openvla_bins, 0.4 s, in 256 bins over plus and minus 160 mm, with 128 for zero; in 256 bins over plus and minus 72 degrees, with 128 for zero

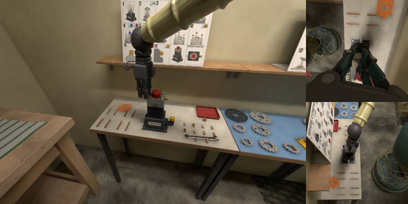R -41 -42 562, -1 82 57, 41 -52 75, 19. Camera 508, 0 -82 -57

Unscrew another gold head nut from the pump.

127 132 122 128 91 102 1
